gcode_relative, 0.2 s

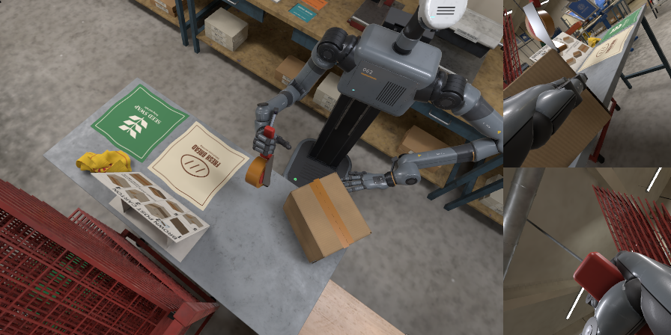R 550 -227 463, 37 82 44, 69 -56 47, 11, tips 18 6 123, 24 35 76, 6 33 74, -12 29 71. L 353 129 95, 14 -24 -96, -50 82 -28, 28, tips 58 -103 73, 33 -143 96, 6 -153 102, -22 -144 97. Base. Camera 1022 -149 1299, -40 -13 -91, -45 89 7

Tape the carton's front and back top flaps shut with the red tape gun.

T1 G91 G1 X19.0 Y-16.6 Z4.6 A1.7 B0.9 C-5.0 S11.4
T2 G91 G1 X4.7 Y-6.8 Z-5.3 A0.0 B0.0 C0.2 S27.8
